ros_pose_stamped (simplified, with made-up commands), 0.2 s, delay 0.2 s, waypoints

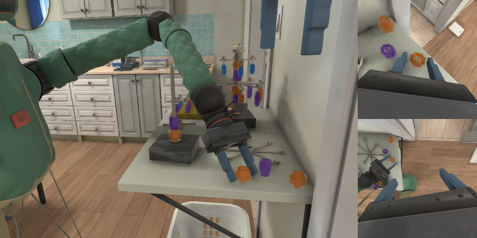R 731 -447 326, 0 0 -100, 0 -100 0, 110. L 742 -270 20, 25 -68 -69, -94 -34 0, 52. Base. Camera 552 -799 345, 8 94 -32, 99 -9 -4
right_pose: {position: {x: 0.7308, y: -0.4474, z: 0.3258}, orientation: {x: -1.000, y: 0.000, z: 0.001, w: 0.001}}
right_gripper: {position: 0.1100}
left_pose: {position: {x: 0.7423, y: -0.2700, z: 0.0198}, orientation: {x: 0.753, y: -0.528, z: 0.321, w: 0.224}}
left_gripper: {position: 0.0516}
base: {forward: 0.0000, left: 0.0000, turn_left: 0.000}

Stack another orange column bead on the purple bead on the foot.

right_pose: {position: {x: 0.7313, y: -0.4482, z: 0.3256}, orientation: {x: -1.000, y: 0.000, z: 0.001, w: 0.001}}
left_pose: {position: {x: 0.7424, y: -0.2691, z: 0.0194}, orientation: {x: 0.754, y: -0.528, z: 0.321, w: 0.224}}
left_gripper: {position: 0.0316}
base: {forward: 0.0006, left: 0.0003, turn_left: 0.000}
